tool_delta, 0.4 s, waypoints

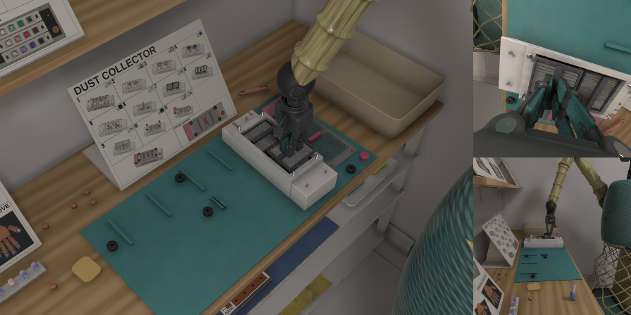R 137 1004 905, 4 100 6, -66 -2 75, 11. Base. Camera 1124, 0 76 65, 100 0 0

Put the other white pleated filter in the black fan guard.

R501499507500500500489 B500500500
